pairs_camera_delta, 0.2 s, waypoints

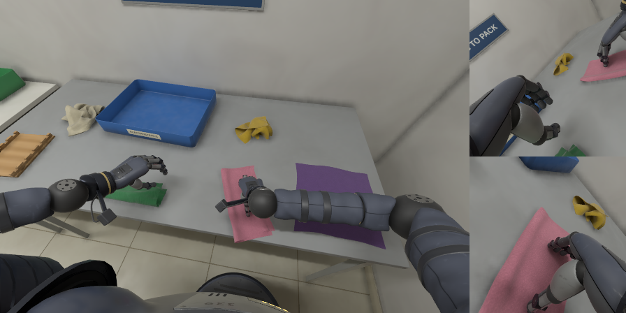R 37 149 680, 0 60 80, -16 -79 59, 96, tips 15 -10 124, 21 104 125, 4 105 126, -13 105 122, -28 100 105. L -243 68 600, 27 30 92, -58 81 -10, 35, tips 15 -22 124, 21 -72 125, 4 -72 125, -13 -72 122, -28 -74 109. Base. Head 10 52. Camera 643, 0 -61 -79

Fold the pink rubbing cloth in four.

R: position x=+5 y=+10 z=-4 rotation rx=+0.0 ry=+4.3 rz=+5.5 thumb thumb_x=+1 thumb_y=+1 thumb_z=+0 index index_x=+0 index_y=+0 index_z=+0 middle middle_x=+0 middle_y=-2 middle_z=+0 ring ring_x=+0 ring_y=+0 ring_z=+0 little little_x=+0 little_y=+2 little_z=-1 | L: position x=+0 y=+0 z=+0 grip=+1 thumb thumb_x=+0 thumb_y=+0 thumb_z=+0 index index_x=+0 index_y=+0 index_z=+0 middle middle_x=+0 middle_y=+0 middle_z=+0 ring ring_x=+0 ring_y=+0 ring_z=+0 little little_x=+0 little_y=+0 little_z=+0 | base forward=+0 left=+0 turn_left=+0.0 | head pan=+0.1 tilt=+0.0
